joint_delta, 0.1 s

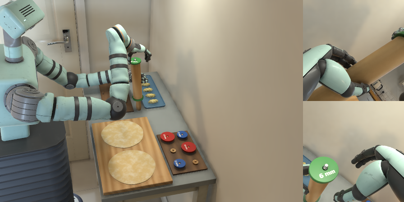R joints 79 20 -25 99 86 -133 111, 534 14 313, 8 30 -95, 100 2 10, 65, tips 13 1 104, 17 78 105, 3 78 105. L joints 40 17 -5 69 144 -78 32, 547 70 179, -42 -87 26, -91 42 -7, 39, tips 14 -13 105, 18 -64 105, 3 -64 106. Torso joints 260. Base. Camera 140 -1233 979, 29 78 -56, 94 -33 3

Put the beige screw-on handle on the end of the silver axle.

R459528509552515490509501t500500500i500500500m500500500 L499501500499499500501485t501475494i499514497m500509498
